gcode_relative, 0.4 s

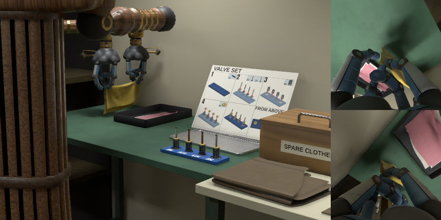R 869 -253 992, 0 -1 -100, -82 57 -1, 0, tips 0 35 115, 10 0 178, 0 -7 139, -10 0 178. L 703 -139 991, 0 0 -100, 57 82 0, 0, tips 0 8 178, 37 0 178, 0 -11 179, 26 0 114. Base. Camera -1744 -708 1377, 97 11 -20, 12 -99 0

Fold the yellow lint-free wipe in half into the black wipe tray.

T1 G91 G1 X-17.9 Y-39.3 Z-4.3 A0.1 B-0.2 C0.0 S0.0
T1 M100 (thumb) 0.0 -1.3 -1.5
T2 G91 G1 X-20.0 Y-38.0 Z-4.0
